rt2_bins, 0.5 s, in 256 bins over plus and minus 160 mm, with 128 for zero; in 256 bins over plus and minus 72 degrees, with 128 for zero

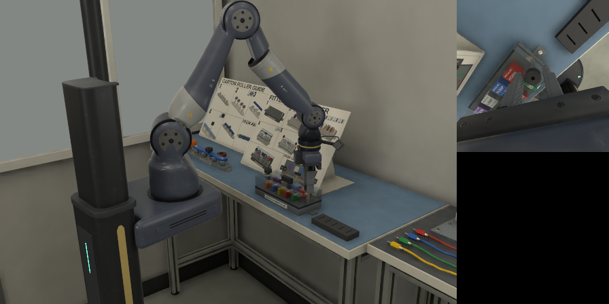R 390 -230 82, -1 0 -100, -63 -77 1, 33. Base. Camera -637 -1034 636, 63 71 -32, 74 -67 -3

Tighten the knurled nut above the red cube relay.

0 129 128 128 128 128 233 178 128 128 128
